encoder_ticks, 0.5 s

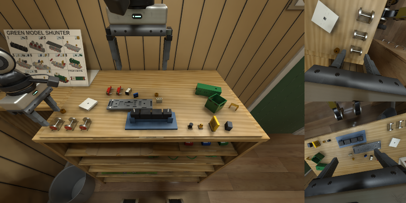R joints 119 8 -91 81 118 -97 75, 402 28 249, 0 0 -100, 0 100 0, 110. L joints 92 80 -90 114 91 -91 -55, 371 365 70, 0 0 -100, -100 -1 0, 55. Torso joints 396. Base. Head 0 45. Camera 121 0 391, 71 0 -71, 0 -100 0
3403,2136,1009,2970,3393,947,2899,110,3091,2955,1023,3345,3085,1007,1421,55,396,0,0,2048,2048,2560

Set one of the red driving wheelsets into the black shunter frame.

3403,2135,1009,2970,3393,947,2899,110,3084,2966,1020,3349,3078,1017,1413,55,396,0,0,2048,2048,2560
